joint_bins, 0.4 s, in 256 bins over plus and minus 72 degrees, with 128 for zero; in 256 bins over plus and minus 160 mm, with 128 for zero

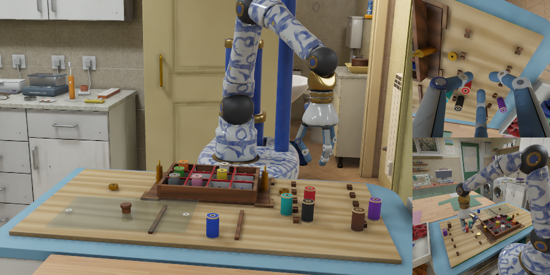R joints -19 13 21 108 -5 59 -36, 387 251 119, 1 2 -100, 20 98 2, 35, tips 0 -26 147, 22 12 146, -22 13 146. Torso joints 478. Base. Camera 1688 158 501, -96 -15 -25, -16 99 1

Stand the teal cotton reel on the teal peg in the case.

130 130 127 126 128 129 125 69 128 126 128 130 129 129 127 130 129 128 128 128 128
